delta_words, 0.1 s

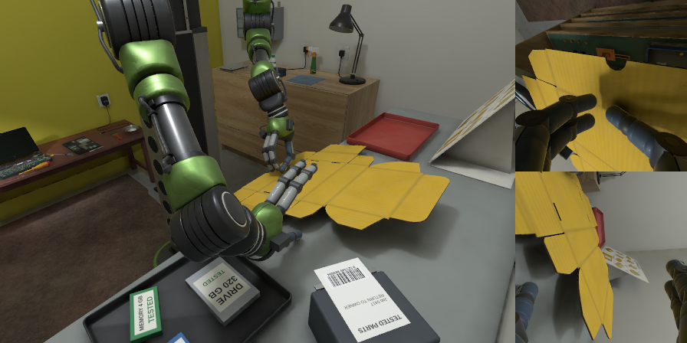R 71 341 445, 63 12 76, 8 -99 9, 126, tips 0 -76 145, 12 74 147, -12 74 147. L 48 419 718, -9 70 -71, 76 51 41, 10, tips 0 13 145, 12 -13 146, -12 -13 146. Base. Camera 435, -1 52 86, 100 3 0

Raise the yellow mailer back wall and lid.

R right 0i500500500m500500500 L down 1 tipaway 0 open 2t500501500i500500500m500500500 B500500500
